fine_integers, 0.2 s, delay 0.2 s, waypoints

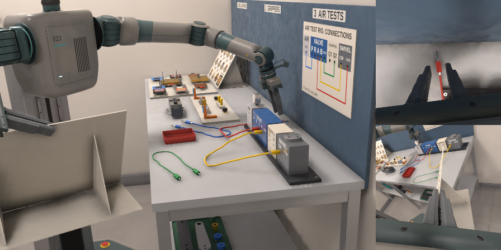R 524 -424 1163, 14 86 -49, 76 -41 -50, 3. L 637 677 921, 18 20 -96, 75 -67 0, 34. Base. Camera 1332 -977 1450, -56 77 -31, 82 57 -6
52360,-42383,116284,-19911,-8327,-6707,278,63664,67696,92077,-27429,-12262,-3827,3362,0,0,0

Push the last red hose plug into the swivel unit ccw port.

52357,-42408,116294,-19799,-8397,-6593,0,63805,67797,87966,-27437,-12476,-3646,3362,-3,-2,-1
